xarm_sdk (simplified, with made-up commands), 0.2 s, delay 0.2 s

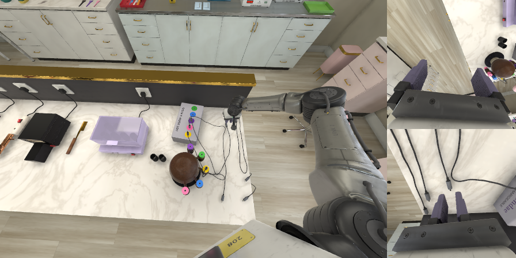R 498 -419 88, 4 1 -100, 33 94 2, 20. L 300 470 480, 0 0 -100, 42 -91 0, 94. Base. Head -26 64. Camera 216 -27 821, 40 -19 -90, -44 -90 0
right.set_servo_cartesian([498.4, -419.3, 88.0, 178.8, 2.2, 160.5])
right.set_gripper_position(178)
left.set_servo_cartesian([299.7, 470.0, 479.6, 179.9, -0.1, 25.1])
left.set_gripper_position(850)
base.move(0.0, 0.0, 0.0)
head.move(-25.9, 63.9)

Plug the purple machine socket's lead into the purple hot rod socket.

right.set_servo_cartesian([497.6, -421.0, 80.8, 179.9, 3.1, 161.5])
left.set_servo_cartesian([299.7, 470.1, 479.7, 179.9, -0.2, 25.1])
base.move(-0.1, -0.1, 0.0)
